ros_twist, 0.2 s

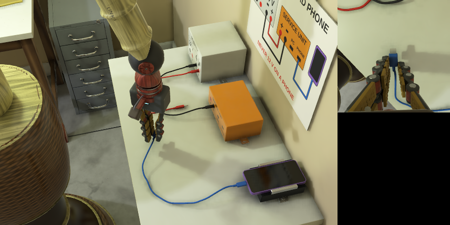R 438 -137 59, 0 0 -100, 74 -67 0, 15. Camera 263 -816 921, 21 64 -74, 94 -35 -3

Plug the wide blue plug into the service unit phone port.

twist: {linear: {x: 0.177, y: -0.032, z: 0.043}, angular: {x: 0.03, y: -0.03, z: -1.33}}
gripper: {position: 0.000}
